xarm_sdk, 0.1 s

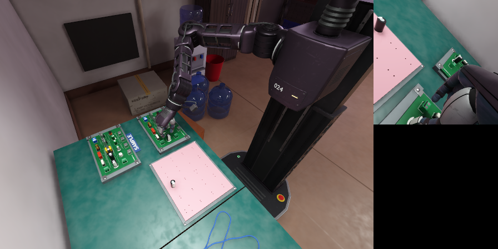R 469 -230 65, -3 0 -100, 99 12 -3, 16, tips 13 20 104, 12 59 106, 6 37 60, -8 35 53, -18 34 48. Base. Camera 682 225 640, -39 -57 -73, -83 56 1
arm.set_servo_cartesian([469.4, -229.8, 64.6, -178.5, -0.1, 96.8])
arm.set_gripper_position(166)
arm.move_thumb(13.0, 19.7, 104.5)
arm.move_index(12.3, 59.5, 105.8)
arm.move_middle(5.7, 36.6, 60.2)
arm.move_ring(-8.4, 34.6, 53.1)
arm.move_little(-18.4, 33.5, 48.1)
base.move(0.0, 0.0, 0.0)

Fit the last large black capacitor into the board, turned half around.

arm.set_servo_cartesian([480.7, -205.2, 70.9, -178.8, 0.1, 87.8])
arm.set_gripper_position(180)
arm.move_thumb(12.2, 18.6, 104.5)
arm.move_index(12.1, 60.5, 105.8)
arm.move_middle(5.6, 36.7, 60.8)
arm.move_ring(-8.4, 33.8, 54.6)
arm.move_little(-18.1, 33.6, 48.2)
base.move(-0.1, 0.1, 0.0)
